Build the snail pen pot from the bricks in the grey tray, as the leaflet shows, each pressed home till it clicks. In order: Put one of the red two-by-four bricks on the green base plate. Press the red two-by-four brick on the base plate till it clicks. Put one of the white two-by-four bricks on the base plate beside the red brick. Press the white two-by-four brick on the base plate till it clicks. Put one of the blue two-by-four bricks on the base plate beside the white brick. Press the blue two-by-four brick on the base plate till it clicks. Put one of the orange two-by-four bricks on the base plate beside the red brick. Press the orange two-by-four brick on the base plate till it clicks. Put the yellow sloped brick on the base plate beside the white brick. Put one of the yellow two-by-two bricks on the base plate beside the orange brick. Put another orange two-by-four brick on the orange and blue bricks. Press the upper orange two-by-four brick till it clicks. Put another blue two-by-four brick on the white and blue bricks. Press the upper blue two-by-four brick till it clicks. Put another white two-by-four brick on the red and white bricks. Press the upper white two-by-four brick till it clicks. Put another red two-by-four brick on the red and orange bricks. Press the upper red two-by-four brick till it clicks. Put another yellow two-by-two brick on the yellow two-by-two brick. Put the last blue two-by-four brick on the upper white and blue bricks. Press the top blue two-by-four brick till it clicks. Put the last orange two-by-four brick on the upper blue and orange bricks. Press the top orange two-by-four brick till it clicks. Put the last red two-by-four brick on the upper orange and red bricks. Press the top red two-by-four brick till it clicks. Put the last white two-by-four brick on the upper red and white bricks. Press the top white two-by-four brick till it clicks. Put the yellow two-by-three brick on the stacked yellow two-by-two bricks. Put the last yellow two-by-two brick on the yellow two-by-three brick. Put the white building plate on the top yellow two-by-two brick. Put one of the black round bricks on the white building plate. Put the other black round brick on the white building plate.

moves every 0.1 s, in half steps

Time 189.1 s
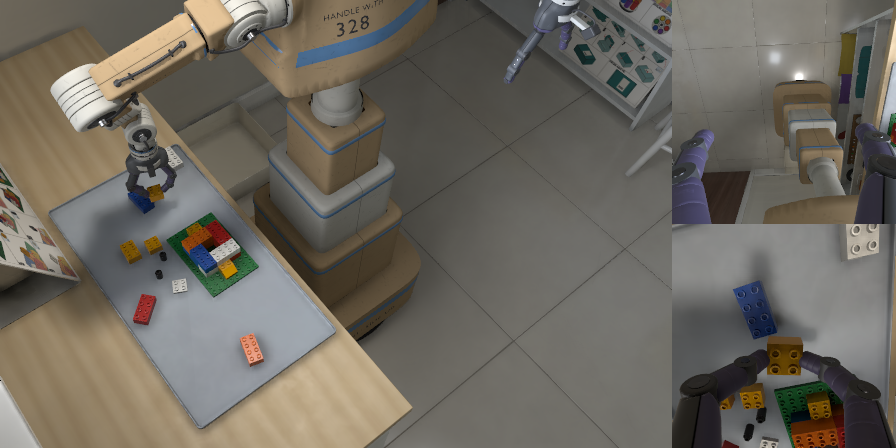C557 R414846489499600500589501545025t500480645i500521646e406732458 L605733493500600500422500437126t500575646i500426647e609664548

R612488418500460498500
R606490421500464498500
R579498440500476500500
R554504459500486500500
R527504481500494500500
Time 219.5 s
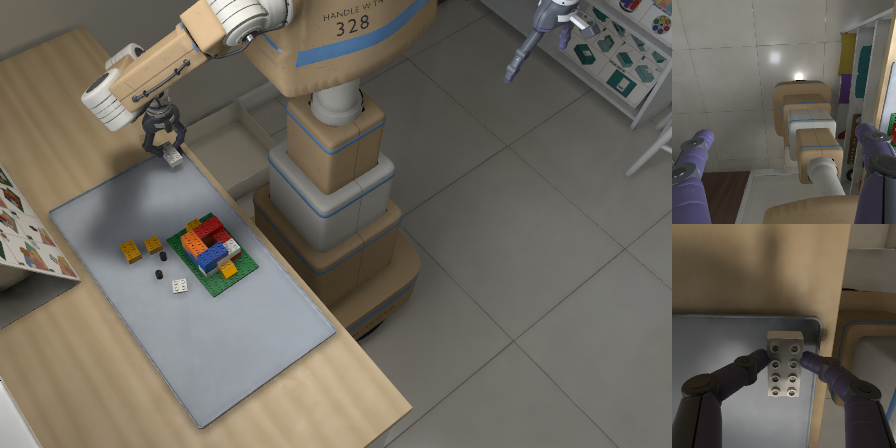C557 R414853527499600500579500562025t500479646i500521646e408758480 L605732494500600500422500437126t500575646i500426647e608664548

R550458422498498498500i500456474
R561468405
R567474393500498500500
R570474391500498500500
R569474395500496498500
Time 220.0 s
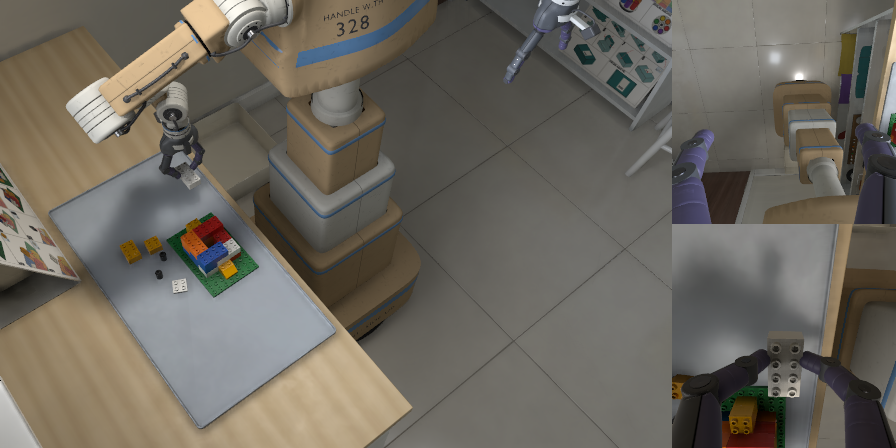C557 R427845506499600500578501563025t500480645i500521646e408744462 L605732493500600500422500437126t500575646i500426647e608664548

R569476397
R569478395500498498500
R567482395500498498500
R563490397500498500500
R559496403
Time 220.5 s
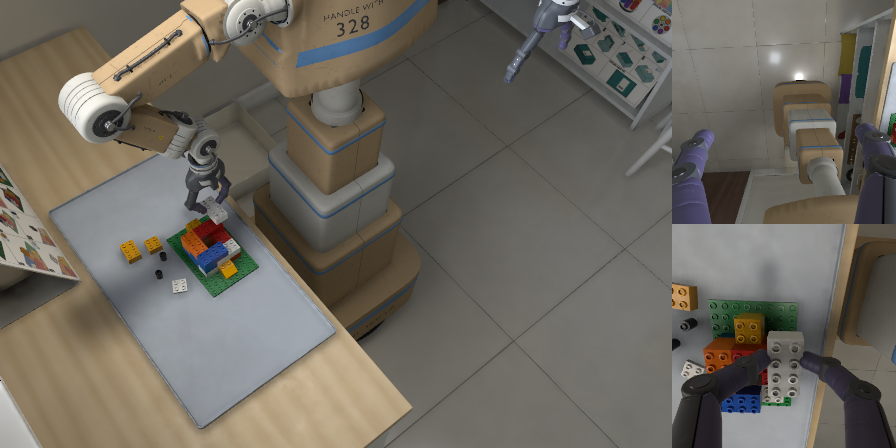C557 R446840478501600499576500565025t500480645i500521646e411730451 L605732493500600500422500437126t500575646i500426647e609664548

R544502426502500502500
R528508451
R513508479
R504502496
hold
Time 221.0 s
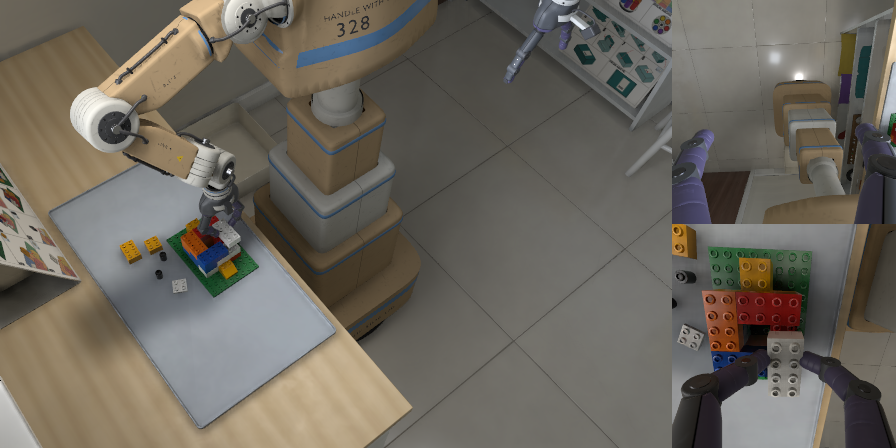C557 R454842464500600500576500565025t500480645i500521646e415733447 L605732493500600500422500437126t500575646i500426647e609664548

hold
hold
hold
R500512502
R500526504500502500500e512516493
R496528504
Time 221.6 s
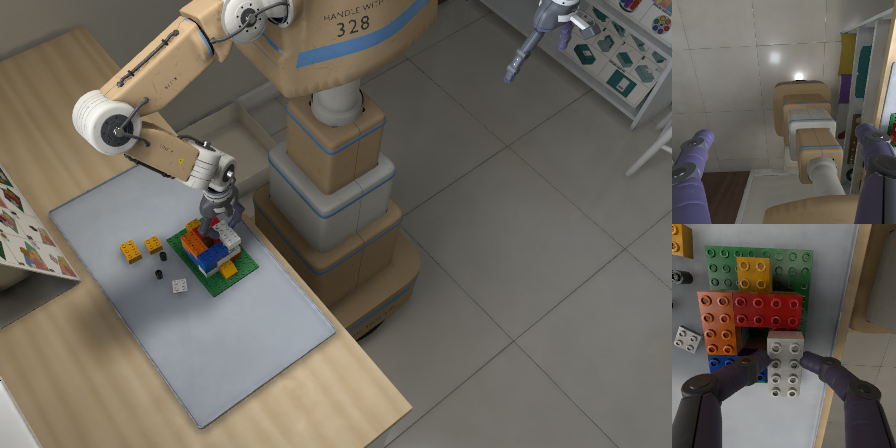C557 R454845464500600501576500565025t500480645i500521646e416735447 L605732493500600500422500437126t500575646i500426647e609664548

R494520502
R494516504
R498512504
R500512502
R500512502t500523490i500465483
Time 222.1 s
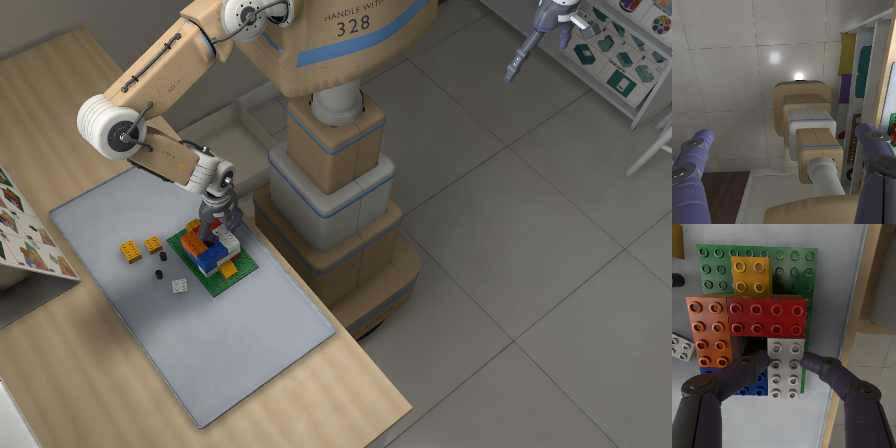C557 R453849464500600500577500564025t500480645i500521646e417737447 L605732494500600500422500437126t500575646i500426647e609663548

Rt500508497i500487496
R500506502t500499500i500501500
R500504502t500497500i500503500
R500500502t500497500i500503500
R500488502
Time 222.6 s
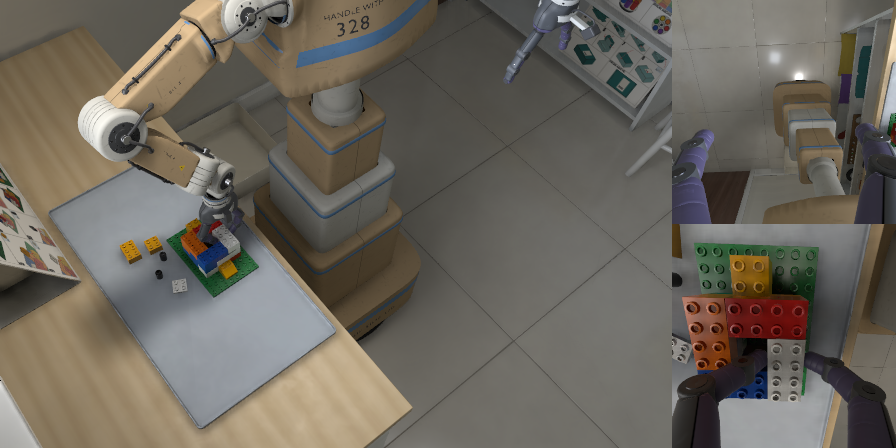C557 R453850464500600500577500564030t500478645i500524646e418737447 L605732493500600500422500437126t500575646i500426647e609664548

R500478504
R500474504
R502472500t500504501i500496501
R508476494t500510501i500490501
R513484489500498500500t500510501i500489501
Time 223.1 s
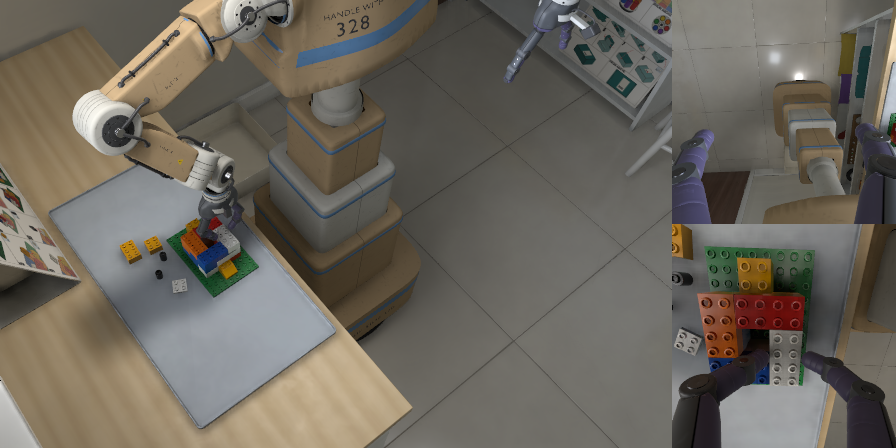C557 R454844464500600500577500564026t500480646i500523647e416734447 L605732493500600500422500437126t500575646i500426647e609664548

R510492493t500505500i500493500
Rt500503500i500494500
R502500502t500505498i500492497
R500502502t500501500i500498500
R500508504i500499500
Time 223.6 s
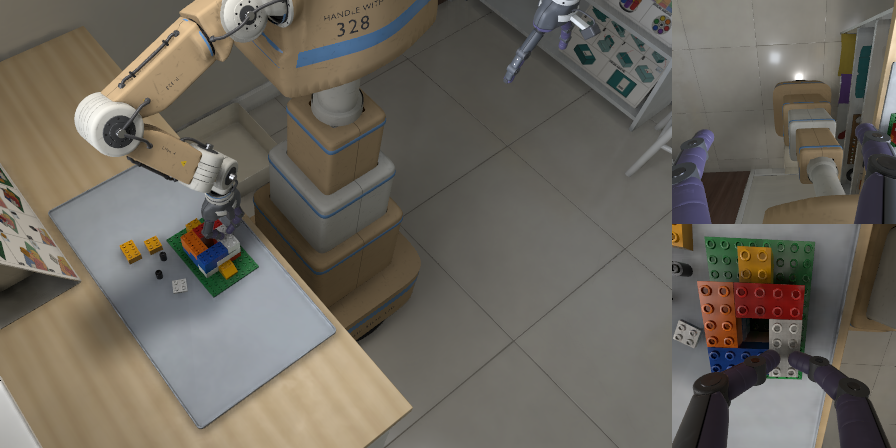C557 R455844462500600500576500565006t500489645i500511646e417734446 L605732493500600500422500437126t500575646i500426647e609664548

R500514504
R500520502
R496528500i500503502
R494524500
R494520500t500503499i500502502
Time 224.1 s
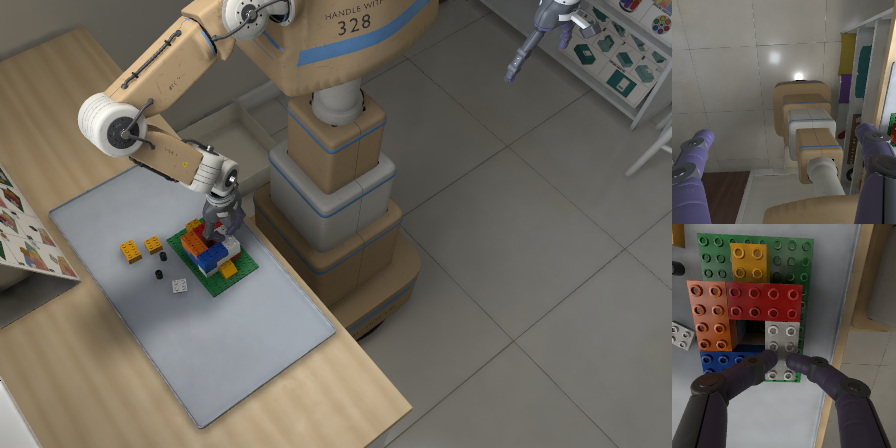C557 R456846463501600500576499565006t500486646i500509643e417736446 L605732494500600500422500437126t500575646i500426647e609664548

R494508500t500502500i500503503
R494494500t500495501i500509504
R496486500t500485501i500518504
R500482502t500484500i500519502
R500486504i500512501
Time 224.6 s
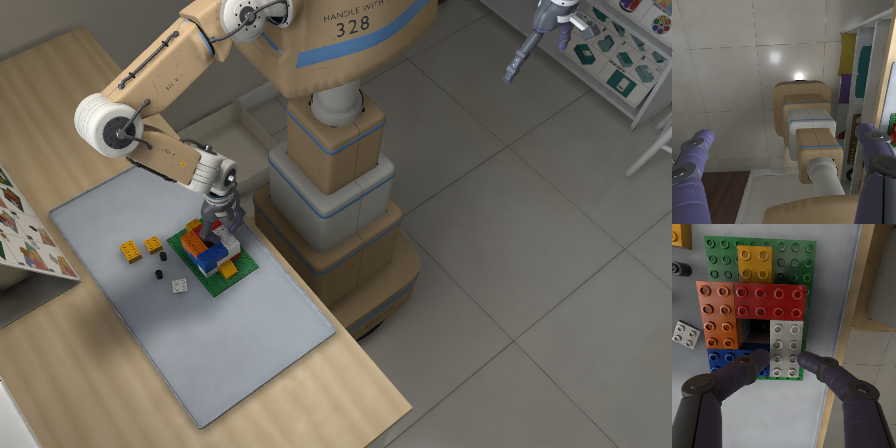C557 R455844462500600500576500565031t500476646i500523647e417734446 L604732493500600500422500437126t500575646i500426647e609664548

Ri500505500
Rt500499500
hold
R498496502
R486492501
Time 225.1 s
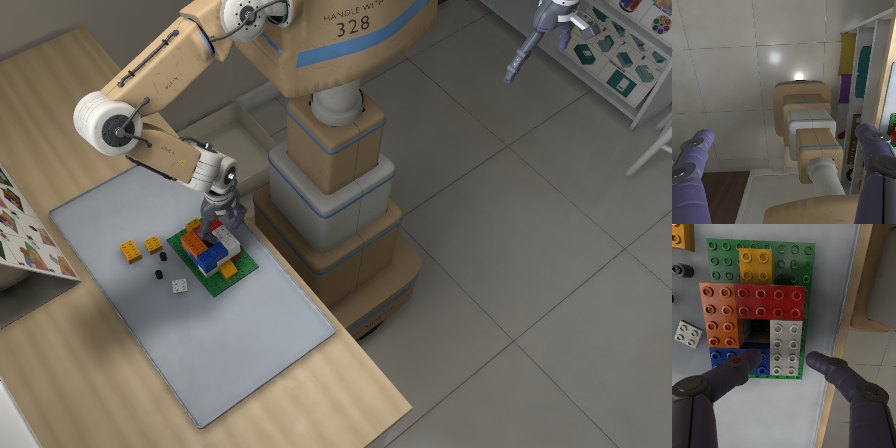C557 R455843462500600500576500565041t500471646i500528647e416734446 L605732493500600500422500437126t500575646i500426647e609664548

R466488500
R432490497498502500500
R402494495498504500500
R386498492500506500500
R380500492500506500500
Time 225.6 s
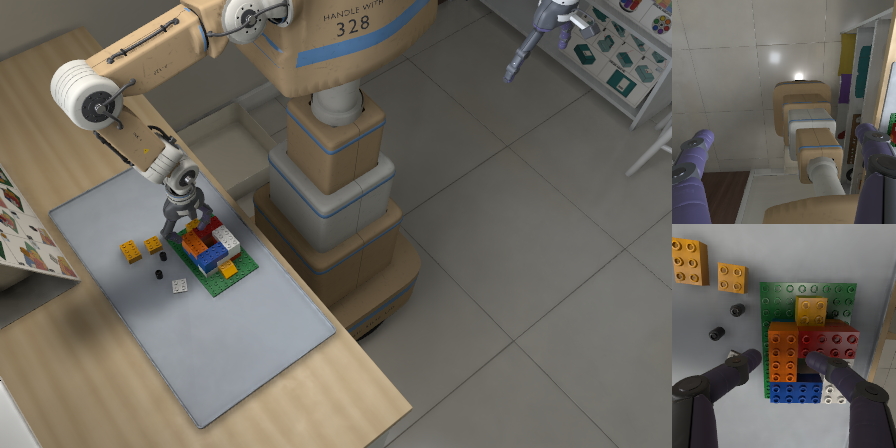C557 R433842460500600500578500562040t500471646i500528647e410722451 L604732493500600500422500437126t500575646i500426647e609664548

R380510492500508500500
R382524492498508500500
R390538492498506500500
R402544495498506500500
R428540498
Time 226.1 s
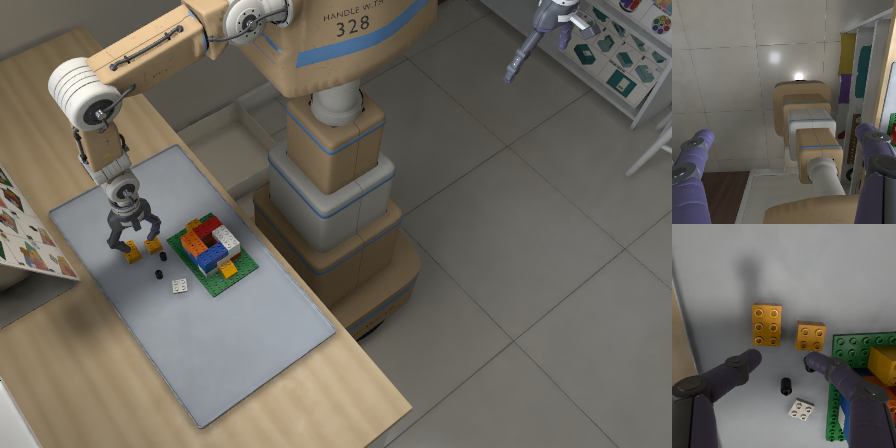C557 R405851457500600500582500558040t500471646i500528647e409724453 L605732493500600500422500437126t500575646i500426647e609664548

R454530500500502500500
R480516501
R494502502
hold
hold
hold
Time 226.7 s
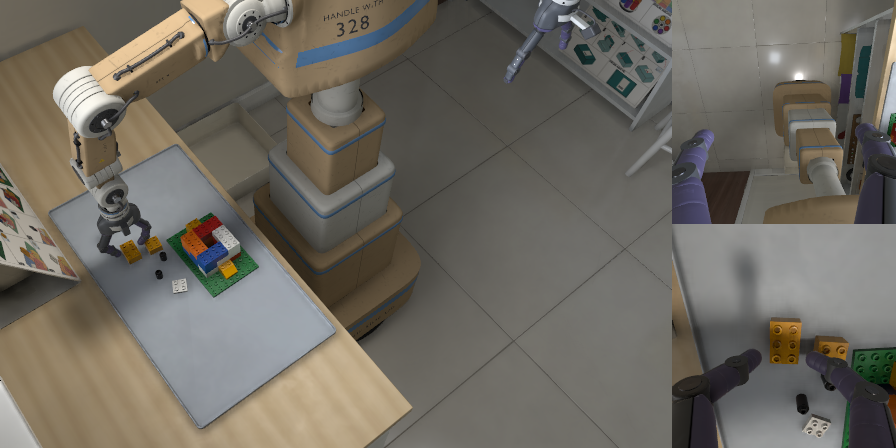C557 R401854457500600500582500557040t500471646i500528647e409728453 L605732493500600500422500437126t500575646i500426647e609664548

hold
R502516502
R502532502
R502528502
R500514504t500504500i500495500
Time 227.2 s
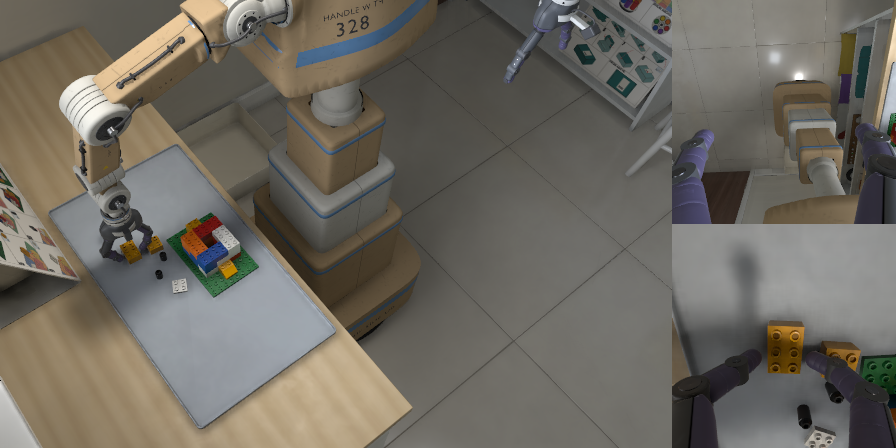C557 R401860457500600500582499557040t500471646i500527646e410734453 L605732493500600500422500437126t500575646i500426647e609664548

hold
R500498504t500504500i500495500
Rt500504500i500495500
R500494502t500504500i500495500
R500476502t500499500i500499500
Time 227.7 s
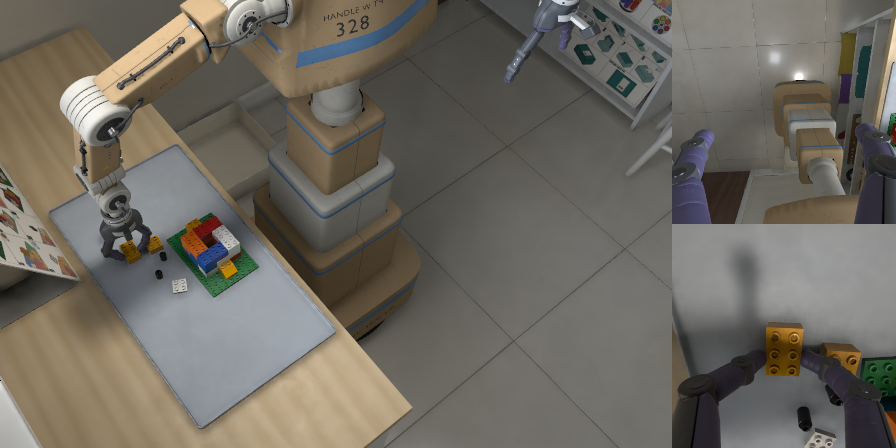C557 R401860457500600500582500557029t500476646i500522647e411734453 L605732493500600500422500437126t500575646i500426647e609664548

R506456504t500511496i500483493
R527440513t500523490i500467483
R557434527500496500500t500532484i500457474
R584432540500492500500i500459476
R604440549500490500500t500530485
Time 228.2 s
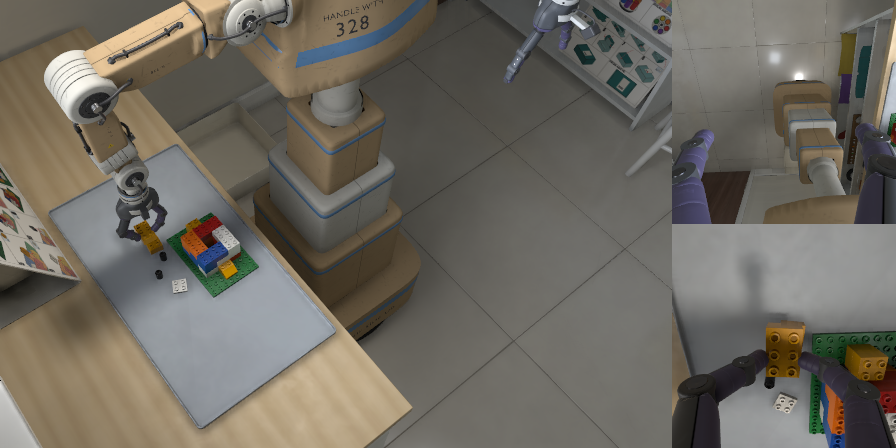C557 R414844463499600500580501560025t500479645i500520645e408720453 L605732493500600500422500437126t500575646i500426647e609664548

R612460552500490498500t500529486
R608478549500490498500
R584496538500492498500
R557506529
R527506515
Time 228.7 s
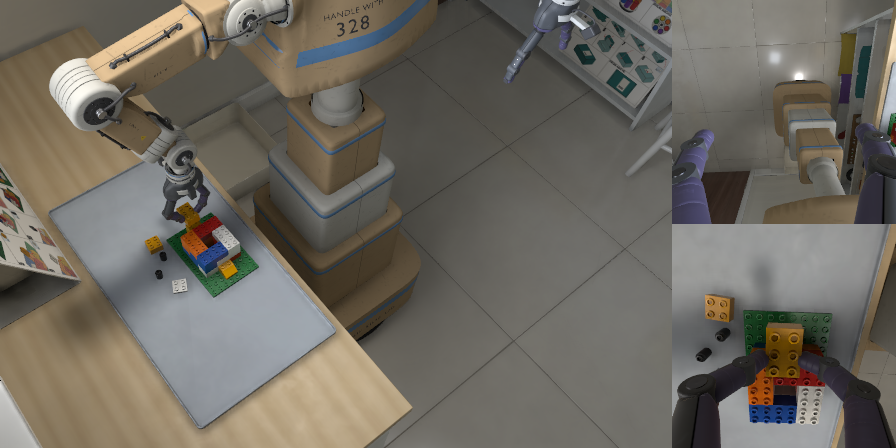C557 R435842473500600500576500565025t500479645i500520645e409723452 L605732493500600500422500437126t500575646i500426647e609664548

R508500506
hold
hold
R502514504500498500500
R502528504
R502528502
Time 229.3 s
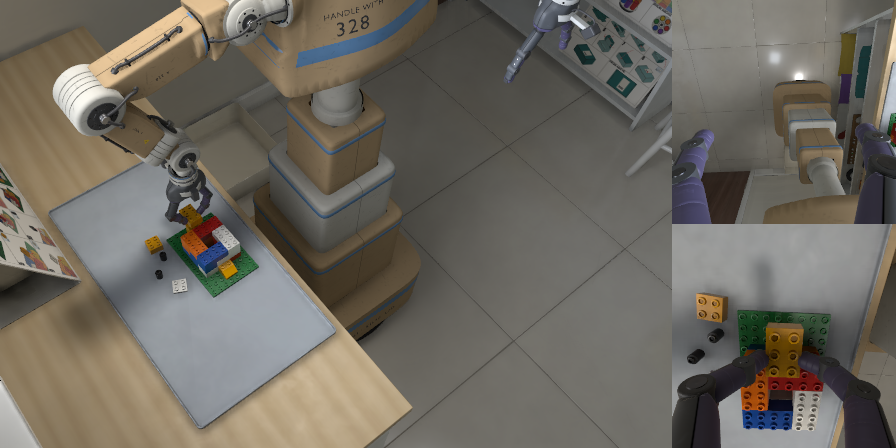C557 R436845473500600500575500566025t500479645i500520645e410727452 L605732493500600500422500437126t500575646i500426647e609664548

R502520498
R502514500
R502514502
R502514502
R502516502
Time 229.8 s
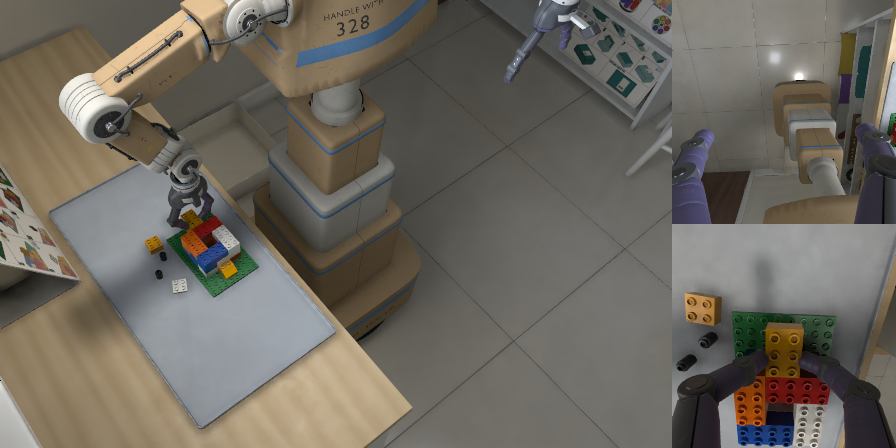C557 R436849473500600500575500566025t500479645i500520645e411731452 L605732494500600500422500437126t500575646i500426647e609664548

R500512502
hold
R500504502
R500500502
R500500502
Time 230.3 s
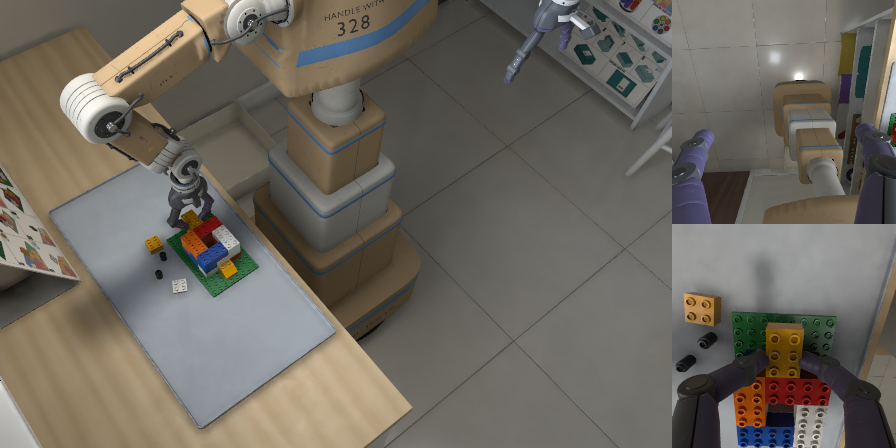C557 R436849473500600500575500566025t500479644i500520645e411731452 L605732493500600500422500437126t500575646i500426647e609664548

hold
R502500502
hold
Rt500522491i500467484
Rt500508497i500488496
R500498502t500499500i500501500
Rt500497500i500503500
R500498502t500497500i500503500
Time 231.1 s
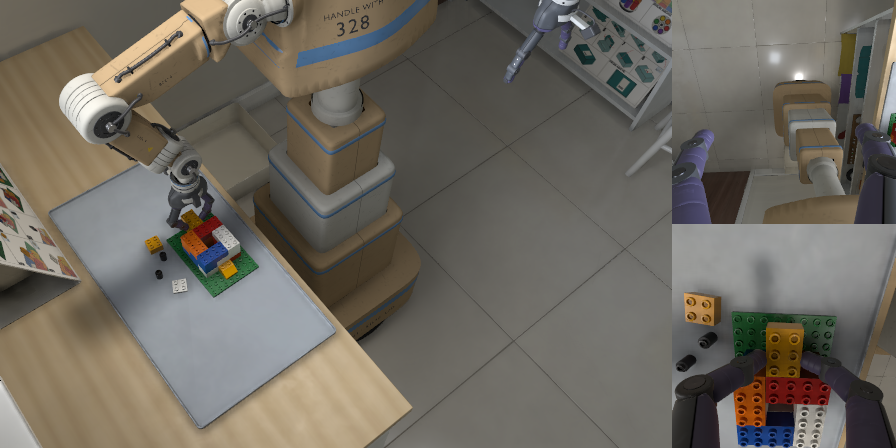C557 R436849473500600500575500566029t500477645i500522646e411731452 L605732493500600500422500437126t500575646i500426647e609664548

R500496502
R500490502i500501500
R502474502i500502500
R494458500t500499501i500503501
R461460488500504500500t500498501i500503501
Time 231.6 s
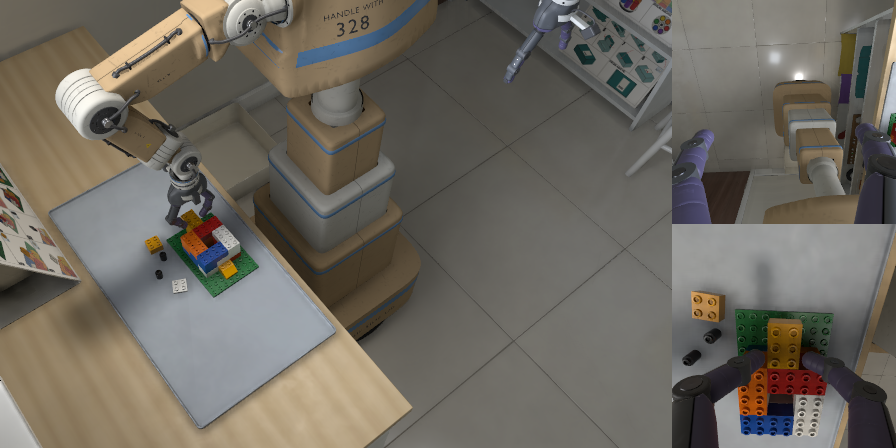C557 R436845472500600500575500566034t500474645i500525646e410727452 L605732493500600500422500437126t500575646i500426647e609664548

R423480474500510500500t500498501
R402516467500516500500i500502500
R402546465500518500500t500499500
R429556474500514500500i500501500
R459548486498508500500
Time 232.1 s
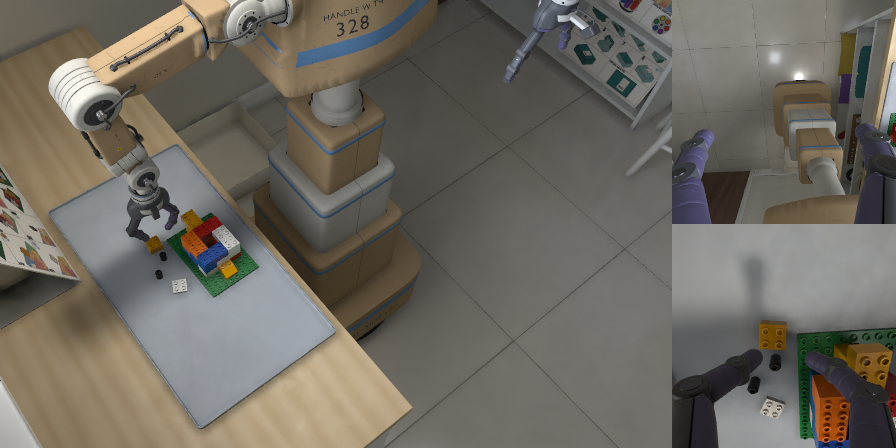C557 R416849465500600500582500557039t500472646i500528646e409725453 L604732493500600500422500437126t500575646i500426647e609664548

R484528497
R496508502
R500498502500500502500
R500496502
hold
